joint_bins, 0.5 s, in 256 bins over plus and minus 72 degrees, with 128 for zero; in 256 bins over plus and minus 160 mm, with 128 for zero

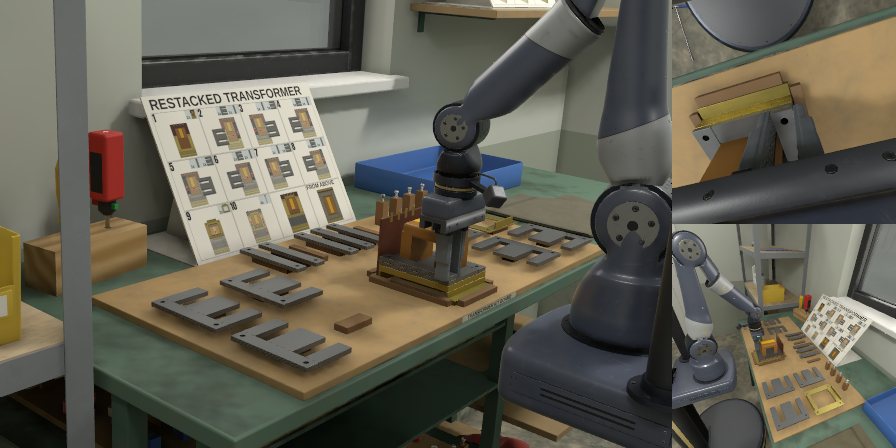R joints -14 14 124 0 43 14, 312 65 940, -1 0 -100, 0 100 0, 21. Torso joints 517. Base. Camera -356 1169 1375, 60 -75 -28, -77 -64 6

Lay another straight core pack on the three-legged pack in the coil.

128 128 128 128 128 128 84 128 128 128 128
